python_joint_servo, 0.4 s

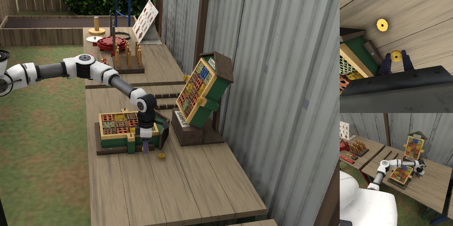R joints 1 92 99 78 86 81 -46, 707 -383 829, 0 0 -100, -53 -85 0, 28. Torso joints 618. Base. Camera 37 -1408 1730, 53 68 -51, 81 -58 6
arm.servo_j([0.017, 1.603, 1.735, 1.353, 1.500, 1.415, -0.807])
arm.gripper.move(0.028)
torso.move(0.618)
base.move(0.000, 0.000, 0.000)

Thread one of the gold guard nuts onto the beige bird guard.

arm.servo_j([-0.010, 1.662, 1.696, 1.395, 1.458, 1.464, -1.483])
arm.gripper.move(0.019)
